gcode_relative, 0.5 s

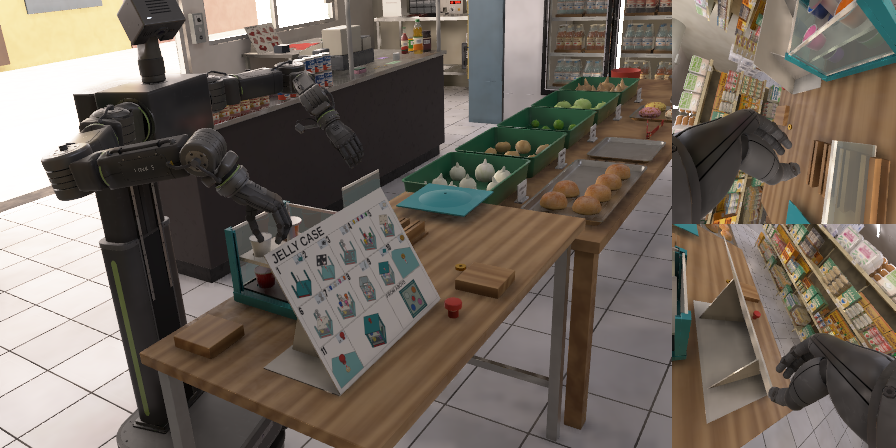R 574 -418 294, 0 0 -100, 90 43 0, 20, tips 12 23 104, 18 56 105, 4 56 106, -10 56 102, -24 57 92. L 494 223 242, 29 26 -92, -67 75 0, 20, tips 13 -23 105, 18 -56 106, 3 -56 105, -10 -56 102, -23 -57 92. Base. Camera 1144 -1417 763, -37 85 -37, 93 37 -8

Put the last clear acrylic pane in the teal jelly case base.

T2 G91 G1 X1.7 Y54.6 Z-26.9 A0.4 B-2.6 C16.8 S20.4
